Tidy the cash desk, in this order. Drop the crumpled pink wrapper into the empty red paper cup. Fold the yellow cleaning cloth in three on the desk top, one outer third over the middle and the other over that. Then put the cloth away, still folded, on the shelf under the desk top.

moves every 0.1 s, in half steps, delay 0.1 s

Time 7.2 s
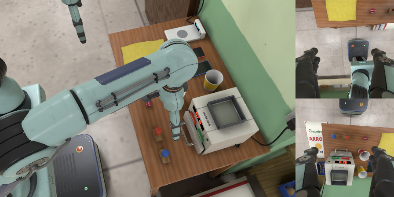C563 R519678331500600500472500596153t500408677i515590678m485590678e445605283 L439661417500600500528500404152t500592677i515409678m485409678e350589406

hold
R494508513t500504500i500497500m500497500 L503504502501504498500t500496500i500504500m500504500
R484522535t500507500i500493500m500493500 L509512508504512498500t500493500i500508500m500508500
R475538560t500510500i500490500m500490500 L515522514506522494500t500490500i500510500m500510500
R468548579t500510500i500490500m500490500 L519530519507528493500t500489500i500510500m500510500
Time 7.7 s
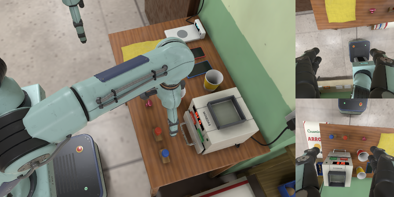C563 R517681336500600500472500596149t500414677i515585679m485585679e445605284 L440663418501600502522502403148t500587677i515416678m485416678e351589406

R463556586t500509500i500490500m500490500 L520534520508530491500t500491500i500510500m500510500
R463556586t500507500i500489500m500489500 L523534520508532491500t500493500i500511500m500511500
R464560584t500506499i500490499m500490499 L523532520508532491500t500494500i500511500m500511500
R467566581t500506499i500490499m500490499 L523534520508532491500t500494500i500511500m500511500
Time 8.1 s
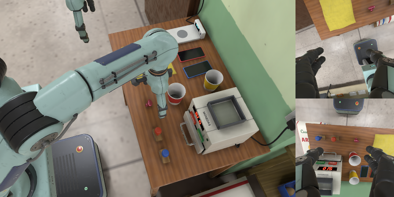C563 R509693354500600500472500596125t500425677i515572679m485572679e445609294 L445670422508599506500506400124t500575677i515428678m485428678e352589406

R472578572t500507500i500490500m500490500 L522534521508532491500t500493500i500511500m500511500
R479586562t500507500i500489500m500489500 L522534521510532492500t500493500i500511500m500511500
R487594549t500508500i500488500m500488500 L522532521508532491500t500492500i500511500m500511500
R495600537t500508500i500488500m500488500 L521532519508532491500t500492500i500511500m500511500
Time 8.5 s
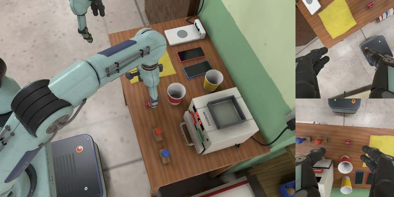C563 R504710369500600499472501596104t500433677i515559678m485559678e447615305 L450678427516598510476513404103t500567677i515442678m485442678e353589407

R502598523t500509500i500488500m500488500 L522532521509532489500t500491500i500512500m500512500
R507590512t500509500i500488500m500488500 L522534521509532489500t500491500i500512500m500512500
R507574504t500509500i500488500m500488500 L523534520508532491500t500491500i500512500m500512500
R506558502t500509500i500495500m500495500 L523534520508532491500t500491500i500512500m500512500
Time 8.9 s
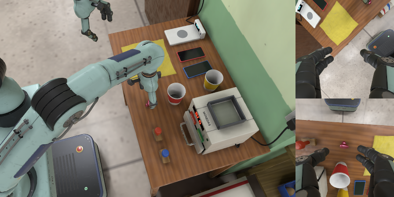C563 R504731374500600499472500596080t500443677i515545678m485545678e451625312 L455685431525596511455521413079t500557677i515455678m485455678e354590408

R504534500t500509500i500495500m500495500 L522532521508532491500t500491500i500512500m500512500
R502514501t500510500 L521532523510532492500t500490500i500511500m500511500
Rt500506500i500499500m500499500 L519534522510532492500t500489500i500506500m500506500
Rt500506499i500494499m500494499 L520534520508532491500t500489500i500504500m500504500
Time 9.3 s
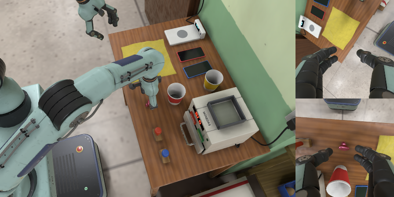C563 R505737374500600500472500596063t500454677i515539678m485539678e453629313 L460692436532594510437530428054t500546677i515469678m485469678e358590410

Rt500501500i500499500m500499500 L522532521509532489500t500489500
Rt500504500 L522532521508532491500t500497500
Rt500505500i500498500m500498500 L522534521508532491500t500494498i500506498m500506498
Rt500511498i500493499m500493499 L524534522508532491500t500497500i500501500m500501500
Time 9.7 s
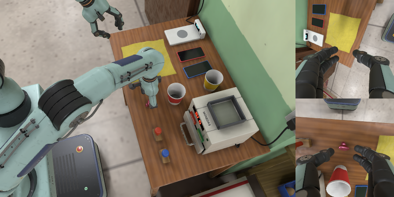C563 R505737374500600500472500596057t500458676i515537678m485537678e453629313 L465699440540591507424538447042t500536677i515471678m485471678e362592413

Rt500501500i500501500m500501500 L524534522508534491500t500498500
L524534522508534491500t500494499i500503500m500503500
L521534523508532491500t500497500i500498500m500498500
L522534521508532491500
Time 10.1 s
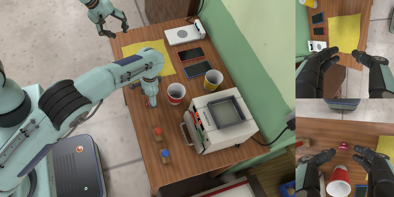C563 R505737374500600500472500596053t500461676i515537678m485537678e453629313 L470707445547588502416545469034t500531676i515474678m485474678e367595418

L522532521509532489500i500497500m500497500
L524532522509532489500
L522534521508532491500
L524534522508532491500
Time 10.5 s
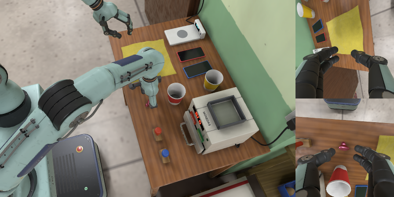C563 R505737374500600500472500596055t500460676i515538678m485538678e453629313 L475714450552585495415552492036t500530677i515471678m485471678e371601426

L520532520508530491500
L519528519507526493500
L515522514506522494500
L512516510505518496500
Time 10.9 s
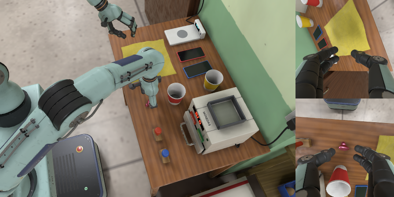C563 R505737374500600500472500596055t500460676i515538678m485538678e453629313 L480720454555583489418556513036t500530677i515471678m485471678e373609437

L507510507502510497500
L503504502501504498500
hold
hold
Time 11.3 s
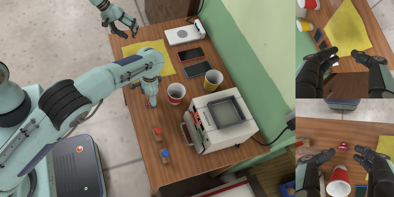C563 R505737374500600500472500596055t500460676i515538678m485538678e453629313 L481722455556582486420557520036t500530677i515471678m485471678e374613441

hold
R499502497
R499508497
R500510496
R500512496
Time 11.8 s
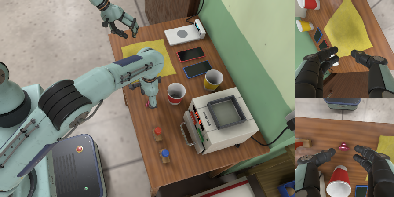C563 R505738374500600500472500596055t500460676i515538678m485538678e454629313 L481722455556582486420557519036t500530677i515471678m485471678e374613441

R499510497
R499510497
R499512497
R499512497
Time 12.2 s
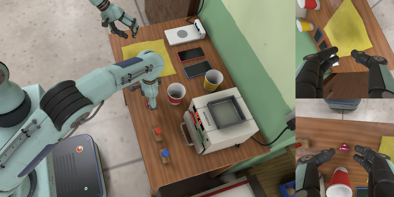C563 R505740373500600500472500596055t500460676i515538678m485538678e454629313 L481722455556582486420557519036t500530677i515471678m485471678e374613441

R501512498
R501512498
R500512500
R500510500
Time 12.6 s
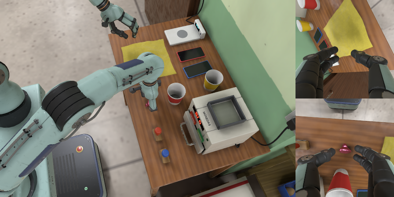C563 R505743373500600500472500596055t500460676i515538678m485538678e455631313 L481722455556582486420557519036t500530677i515471678m485471678e374613441

R500510500
R500512500
R500512500
R500512500
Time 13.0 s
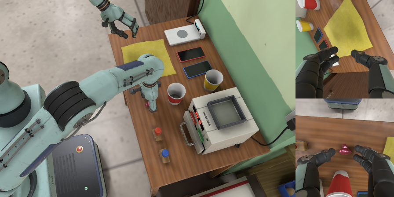C563 R505745373500600500472500596055t500460676i515538678m485538678e455632314 L481722455556582486420557519036t500530677i515471678m485471678e374613441

R500512500
R498512499
R498510499
R500510500
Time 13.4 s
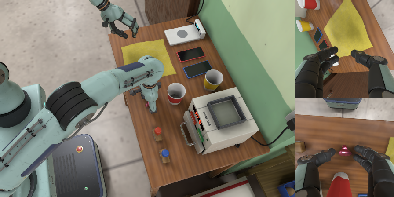C563 R505748373500600500472500596055t500460676i515538678m485538678e456633314 L481722455556582486420557519036t500530677i515471678m485471678e374613441

R500512500
R500512500
R501500498
Ri500502501m500502501
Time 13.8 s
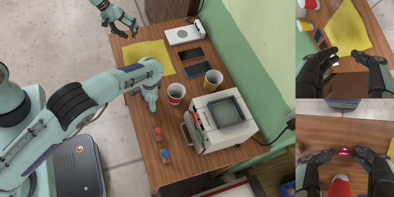C563 R505749373500600500472500596055t500460676i515537678m485537678e456634314 L481722455556582486420557519036t500530677i515471678m485471678e374613441

hold
hold
hold
hold
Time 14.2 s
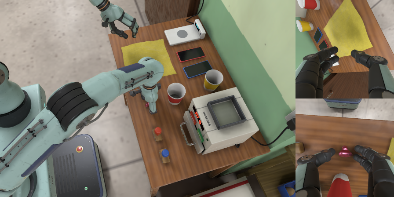C563 R505749373500600500472500596056t500460676i515538678m485538678e456634314 L481722455556582486420557519036t500530677i515471678m485471678e374613441

Rt500503500i500497500m500497500
Rt500505500i500495500m500495500
hold
R500500500t500505500i500495500m500495500
Rt500505500i500495500m500495500
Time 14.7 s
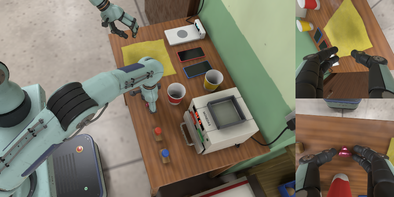C563 R505749373500600500472500596048t500464676i515535678m485535678e456634314 L481722455556582486420557519036t500530677i515471678m485471678e374613441

Rt500505500i500495500m500495500
Rt500505500i500495500m500495500
Rt500505500i500495500m500495500
Rt500504500i500495500m500495500
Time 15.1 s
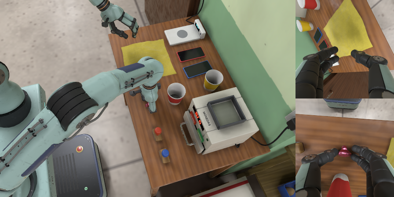C563 R505749373500600500472500596037t500470676i515529678m485529678e456634314 L481722455556582486420557519036t500530677i515471678m485471678e374613441

Rt500504500i500495500m500495500
Rt500504500i500495500m500495500
Rt500504500i500495500m500495500
Rt500504500i500495500m500495500
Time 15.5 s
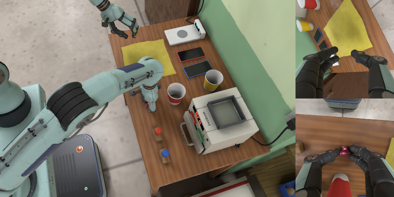C563 R505749373500600500472500596026t500475676i515524678m485524678e456634314 L481722455556582486420557519036t500530677i515471678m485471678e374613441

Rt500504500i500495500m500494500
Rt500504500i500495500m500494500
Rt500505500i500495500m500494500
Rt500505500i500495500m500494499
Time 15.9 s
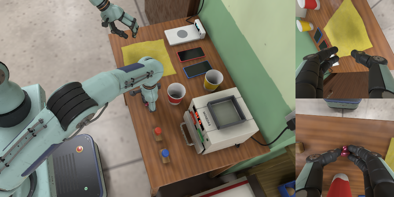C563 R505749373500600500472500596017t500479676i515518678m485520679e456634314 L481722455556582486420557519036t500530677i515471678m485471678e374613441

Rt500505500i500495500m500493499
Rt500505500i500494500m500493499
Rt500505500i500494500
Rt500506500i500494500m500494500
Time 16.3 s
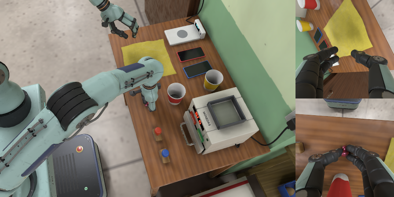C563 R505749373500600500472500596008t500484677i515513679m485515679e456634314 L481722455556582486420557519036t500530677i515471678m485471678e374613441

Rt500506499i500493499m500494499
Rt500504499i500493499m500493499
Rt500501499i500492499m500492499
Rm500492499
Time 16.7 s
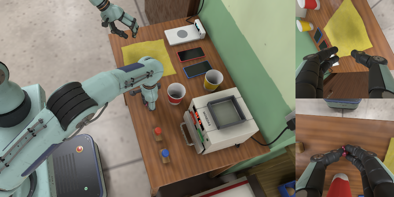C563 R505749373500600500472500596003t500486677i515510680m485513679e456634314 L481722455556582486420557519036t500530677i515471678m485471678e374613441

Rm500491498
Rt500505498i500495497m500495497
Rt500510496i500492496m500492496
Rt500514495i500489495m500490495
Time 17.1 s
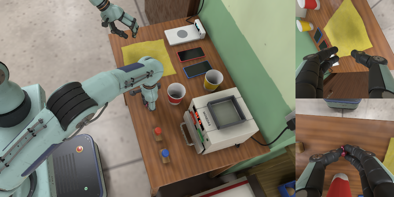C563 R505749373500600500472500596002t500484677i515507679m485510679e456634314 L481722455556582486420557519036t500530677i515471678m485471678e374613441

Rt500515494i500488495m500488495
hold
hold
hold
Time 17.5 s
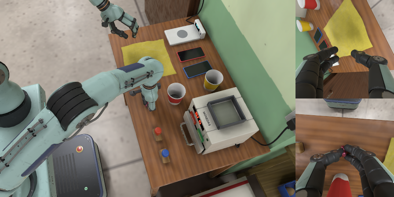C563 R505749373500600500472500596000t500487677i515507679m485509679e456634314 L481722455556582486420557519036t500530677i515471678m485471678e374613441

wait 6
R500500500
hold
hold
hold
hold
R498476499501500498500
R497448498
R495422497500500496500
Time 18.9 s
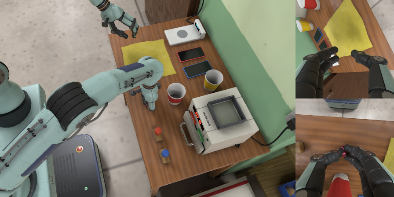C563 R505747373500600500472500596000t500487677i515507679m485508679e456632314 L481722455556582486420557519036t500530677i515471678m485471678e374613441

R495410497502500494500
R498402499502500494500
R504402500500500496500
R529412507502500494500
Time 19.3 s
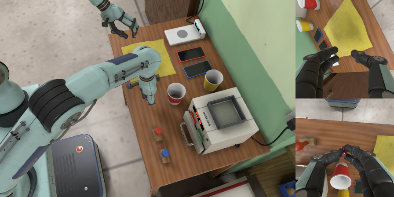C563 R504729372504600502472500596000t500487677i515507679m485508679e450622309 L481722455556582486420557519036t500530677i515471678m485471678e374613441

R552428512502500494500
R575454517502500494500
R588480522502500494500
R590500520502500494500
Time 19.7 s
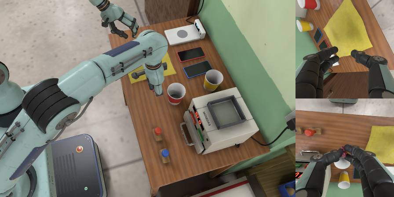C563 R514713375509600503472499596000t500487677i515507679m485508679e450622309 L481722455556582487420557519036t500530677i515471678m485471678e374613441

R583510518502500494500
R568526516502500494500
R552544512
R532550509
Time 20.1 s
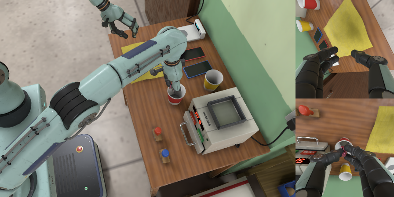C563 R531715379512599504472500596000t500487677i515507679m485508679e458638317 L481722455556582487420557519036t500530677i515471678m485471678e374613441

R517544504
R506528502
hold
hold
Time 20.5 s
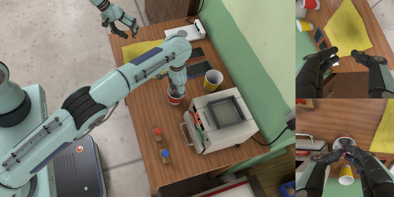C563 R536724380513599504472500596000t500487677i515507679m485508679e461647319 L481722455556582486420557519036t500530677i515471678m485471678e374613441

hold
hold
Rt500508496i500493496m500495497
Rt500495499i500508499m500508499
Rt500482500i500517499m500518500
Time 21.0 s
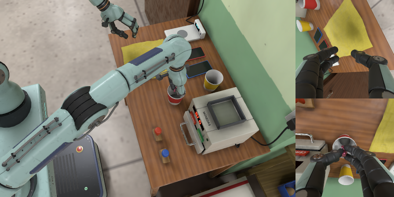C563 R536724380513599504472500596000t500487677i515507679m485509679e461646319 L481722455556582486420557519036t500530677i515471678m485471678e374613441

Rt500480500i500524499m500519499
Rt500483501i500521500m500519500
Rt500492500i500512500m500511500
Rt500498500m500505500
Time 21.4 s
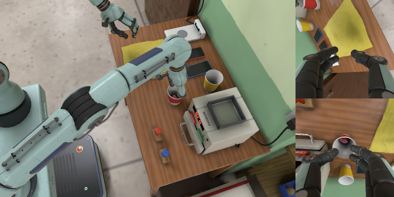C563 R536724380513599504472500596037t500468677i515528678m485527678e461646319 L481722455556582486420557519036t500530677i515471678m485471678e374613441

hold
hold
R485482505504508500500t500503500i500497500m500498500
R469464511512514500500t500502500i500498500m500499500
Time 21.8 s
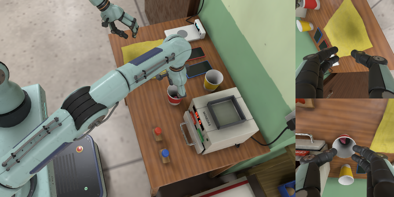C563 R536724380513599504472499596044t500466677i515532678m485532678e461646319 L481722455556582486420557519036t500530677i515471678m485471678e374613441

R455450521517520499500t500508498i500494499m500494499
R447454527521526501500t500502500i500498500m500498500
R445468541522528502500t500505499i500496499m500496499
R445484552522528502500t500509497i500492498m500493498
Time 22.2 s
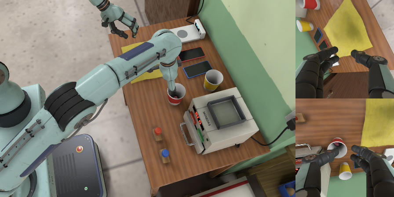C563 R526715385514598515489487598035t500471676i515528678m485529678e456632314 L481722455556582486420557519036t500530677i515471678m485471678e374613441

R445500562522528502500t500499501i500500501m500500501
R445508569523526501500i500502501m500502501
R447516571523526501500t500494502
R448520569522528502500
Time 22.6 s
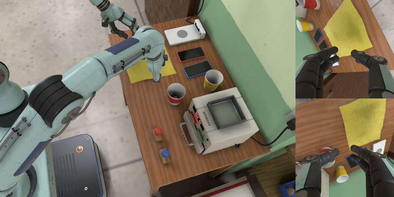C563 R514715400518594528508471595033t500472676i515527678m485528678e449625314 L481722455556582486420557519036t500530677i515471678m485471678e374613441

R454528560522528502500
R460538550523528501500i500501500 L502504501
R469548540523528501500 L514522504
R476558530523526501500 L529542507
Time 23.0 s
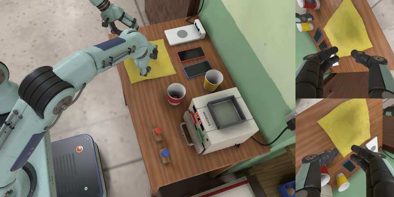C563 R505722412523589538528456585036t500470676i515528678m485529678e444623318 L481723455556582487420557519036t500530677i515471678m485471678e374613441

R485564519521524501500 L539556509
R491562511518522502500 L540558512
R495550504514518500500 L532550509
R497540501510512499500 L524538506
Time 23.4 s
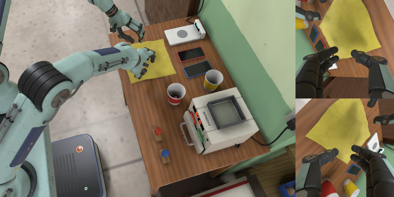C563 R502734416530584546543445572036t500470676i515529678m485529678e441625323 L489735457555582486420557519036t500530677i515471678m485471678e382622446

R498522499 L514520504
R501508498502502501500 L504506500
R501500498
hold
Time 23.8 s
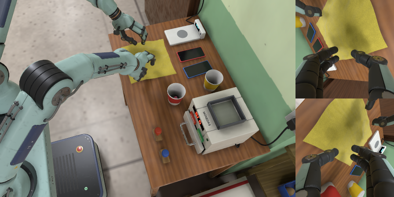C563 R502738416532582548546443568036t500470676i515529678m485529678e440627326 L492738458556582486420557519036t500530677i515471678m485471678e386626448

R500502500 L500502500
R499516497 L500516500
R499530497501500498500 L500530500
R501534498 L500534500
